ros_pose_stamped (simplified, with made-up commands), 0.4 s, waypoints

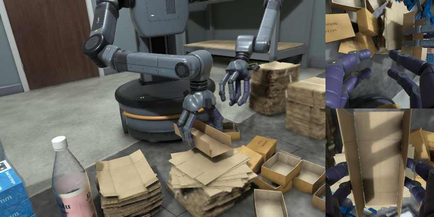R 621 -27 221, 0 0 -100, -25 97 0, 90, tips 22 -55 176, 22 55 176, -22 55 176, -22 -55 176. L 485 173 283, 42 -47 -77, 22 -78 59, 35, tips 22 27 175, 22 -27 176, -22 -27 176, -22 27 176. Camera 1359 -318 636, -91 20 -35, 24 97 -9
right_pose: {position: {x: 0.6215, y: -0.0274, z: 0.2209}, orientation: {x: -0.127, y: 0.992, z: 0.000, w: 0.000}}
right_gripper: {position: 0.0900}
right_thumb: {thumb_x: 0.0221, thumb_y: -0.0546, thumb_z: 0.1760}
right_index: {index_x: 0.0221, index_y: 0.0546, index_z: 0.1763}
right_middle: {middle_x: -0.0221, middle_y: 0.0547, middle_z: 0.1759}
right_ring: {ring_x: -0.0221, ring_y: -0.0549, ring_z: 0.1760}
left_pose: {position: {x: 0.4853, y: 0.1731, z: 0.2830}, orientation: {x: 0.926, y: 0.172, z: 0.176, w: 0.287}}
left_gripper: {position: 0.0348}
left_thumb: {thumb_x: 0.0221, thumb_y: 0.0272, thumb_z: 0.1754}
left_index: {index_x: 0.0221, index_y: -0.0268, index_z: 0.1760}
left_middle: {middle_x: -0.0221, middle_y: -0.0270, middle_z: 0.1760}
left_ring: {ring_x: -0.0221, ring_y: 0.0270, ring_z: 0.1759}

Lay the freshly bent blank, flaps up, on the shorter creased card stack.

right_pose: {position: {x: 0.6363, y: -0.1677, z: 0.2215}, orientation: {x: -0.094, y: 0.996, z: 0.000, w: 0.001}}
right_gripper: {position: 0.0875}
right_thumb: {thumb_x: 0.0220, thumb_y: -0.0546, thumb_z: 0.1760}
right_index: {index_x: 0.0221, index_y: 0.0536, index_z: 0.1753}
right_middle: {middle_x: -0.0221, middle_y: 0.0533, middle_z: 0.1759}
right_ring: {ring_x: -0.0221, ring_y: -0.0541, ring_z: 0.1757}
left_gripper: {position: 0.0350}
left_thumb: {thumb_x: 0.0221, thumb_y: 0.0265, thumb_z: 0.1757}
left_index: {index_x: 0.0221, index_y: -0.0267, index_z: 0.1762}
left_middle: {middle_x: -0.0221, middle_y: -0.0267, middle_z: 0.1760}
left_ring: {ring_x: -0.0221, ring_y: 0.0271, ring_z: 0.1758}
